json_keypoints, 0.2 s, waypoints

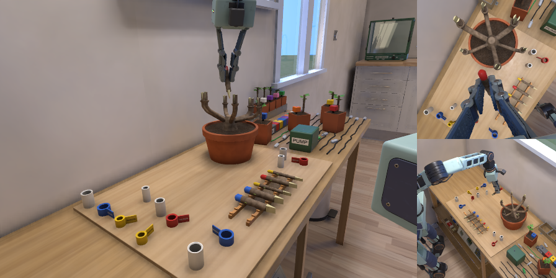R 594 64 304, 25 -2 -97, -29 -96 -6, 12. Camera -50 416 376, 86 -38 -33, -42 -91 -4
{"arm": {"points": [564.8, 66.1, 420.7, 598.9, 79.6, 305.3, 589.7, 48.8, 303.5]}}

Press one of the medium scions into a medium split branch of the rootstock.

{"arm": {"points": [581.7, 61.2, 426.5, 626.9, 59.5, 314.9, 619.2, 40.8, 313.9]}}
